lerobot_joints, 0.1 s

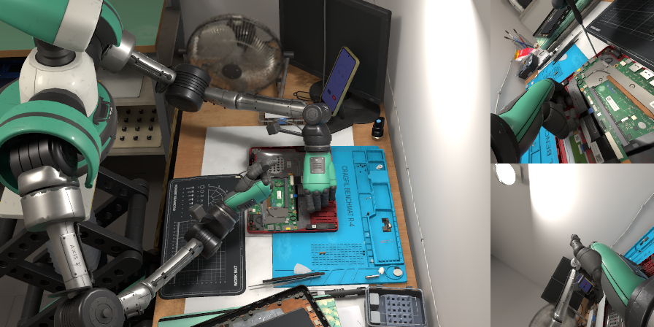R joints 26 53 -62 115 63 41 73, 433 -37 217, 13 90 40, 97 -21 16, 0, tips 54 100 77, 23 46 56, 5 45 53, -12 42 47, -29 41 43. L joints 53 4 -34 57 60 -81 -68, 555 -10 10, 0 1 -100, 6 100 1, 1, tips 18 -35 106, 18 -59 107, 7 -43 74, -10 -40 65, -21 -39 59. Torso joints 225. Base. Camera 439 -1183 1246, -2 73 -68, 100 -3 -6
{"right_j1.pos": 25.9, "right_j2.pos": 52.9, "right_j3.pos": -61.5, "right_j4.pos": 114.8, "right_j5.pos": 62.7, "right_j6.pos": 41.4, "right_j7.pos": 73.4, "right_grip.pos": 0, "right_thumb_x.pos": 53.7, "right_thumb_y.pos": 99.7, "right_thumb_z.pos": 77.5, "right_index_x.pos": 22.5, "right_index_y.pos": 46.4, "right_index_z.pos": 56.2, "right_middle_x.pos": 5.2, "right_middle_y.pos": 44.7, "right_middle_z.pos": 52.9, "right_ring_x.pos": -12.4, "right_ring_y.pos": 42.0, "right_ring_z.pos": 46.8, "right_little_x.pos": -29.2, "right_little_y.pos": 40.6, "right_little_z.pos": 43.5, "left_j1.pos": 53.5, "left_j2.pos": 3.7, "left_j3.pos": -34.1, "left_j4.pos": 57.4, "left_j5.pos": 59.5, "left_j6.pos": -81.4, "left_j7.pos": -68.3, "left_grip.pos": 1, "left_thumb_x.pos": 17.8, "left_thumb_y.pos": -35.3, "left_thumb_z.pos": 106.1, "left_index_x.pos": 18.3, "left_index_y.pos": -58.6, "left_index_z.pos": 107.5, "left_middle_x.pos": 6.5, "left_middle_y.pos": -43.5, "left_middle_z.pos": 74.2, "left_ring_x.pos": -9.7, "left_ring_y.pos": -39.8, "left_ring_z.pos": 65.5, "left_little_x.pos": -21.2, "left_little_y.pos": -39.0, "left_little_z.pos": 59.2, "t1.pos": 224.9, "forward.pos": 0.0, "left.pos": 0.0, "turn_left.pos": 0.0}

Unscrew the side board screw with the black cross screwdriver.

{"right_j1.pos": 29.6, "right_j2.pos": 54.4, "right_j3.pos": -64.4, "right_j4.pos": 113.1, "right_j5.pos": 57.5, "right_j6.pos": 41.9, "right_j7.pos": 82.1, "right_grip.pos": 0, "right_thumb_x.pos": 54.6, "right_thumb_y.pos": 99.6, "right_thumb_z.pos": 77.3, "right_index_x.pos": 22.9, "right_index_y.pos": 47.9, "right_index_z.pos": 55.2, "right_middle_x.pos": 5.1, "right_middle_y.pos": 46.9, "right_middle_z.pos": 51.6, "right_ring_x.pos": -12.6, "right_ring_y.pos": 43.4, "right_ring_z.pos": 46.9, "right_little_x.pos": -28.8, "right_little_y.pos": 41.7, "right_little_z.pos": 43.1, "left_j1.pos": 53.5, "left_j2.pos": 3.5, "left_j3.pos": -34.3, "left_j4.pos": 56.5, "left_j5.pos": 59.3, "left_j6.pos": -81.1, "left_j7.pos": -68.6, "left_grip.pos": 3, "left_thumb_x.pos": 17.9, "left_thumb_y.pos": -35.4, "left_thumb_z.pos": 106.1, "left_index_x.pos": 17.2, "left_index_y.pos": -61.8, "left_index_z.pos": 110.7, "left_middle_x.pos": 6.5, "left_middle_y.pos": -43.9, "left_middle_z.pos": 74.8, "left_ring_x.pos": -9.7, "left_ring_y.pos": -39.8, "left_ring_z.pos": 65.6, "left_little_x.pos": -20.7, "left_little_y.pos": -38.4, "left_little_z.pos": 58.6, "t1.pos": 224.6, "forward.pos": -0.2, "left.pos": -0.1, "turn_left.pos": 0.0}
